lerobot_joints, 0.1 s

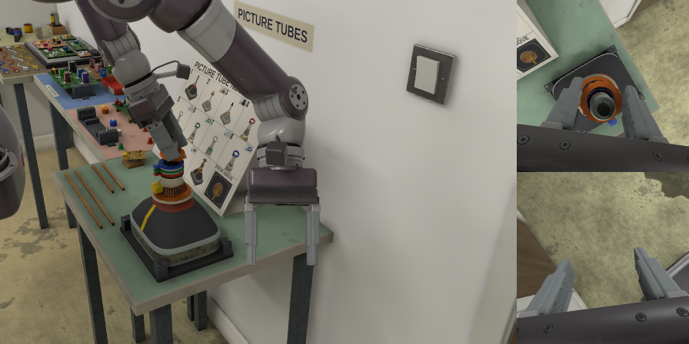R joints 17 21 65 50 139 -61 129, 405 -428 247, -31 -50 -81, -86 51 1, 74. L joints -23 16 45 96 110 9 53, 446 -9 236, 33 -30 -89, -66 -75 0, 49. Torso joints 813. Base. Camera 32 -895 690, 51 73 -46, 83 -56 3
{"right_j1.pos": 17.0, "right_j2.pos": 21.2, "right_j3.pos": 64.9, "right_j4.pos": 50.2, "right_j5.pos": 139.1, "right_j6.pos": -61.2, "right_j7.pos": 129.3, "right_grip.pos": 78, "left_j1.pos": -22.8, "left_j2.pos": 16.1, "left_j3.pos": 45.5, "left_j4.pos": 96.0, "left_j5.pos": 110.2, "left_j6.pos": 9.0, "left_j7.pos": 52.7, "left_grip.pos": 52, "t1.pos": 812.6, "forward.pos": 0.0, "left.pos": 0.0, "turn_left.pos": 0.0}

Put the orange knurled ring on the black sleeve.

{"right_j1.pos": 17.0, "right_j2.pos": 21.3, "right_j3.pos": 64.8, "right_j4.pos": 50.2, "right_j5.pos": 139.2, "right_j6.pos": -61.3, "right_j7.pos": 129.3, "right_grip.pos": 78, "left_j1.pos": -22.6, "left_j2.pos": 13.8, "left_j3.pos": 50.0, "left_j4.pos": 93.9, "left_j5.pos": 112.1, "left_j6.pos": 9.4, "left_j7.pos": 50.6, "left_grip.pos": 41, "t1.pos": 812.6, "forward.pos": 0.0, "left.pos": 0.1, "turn_left.pos": 0.0}
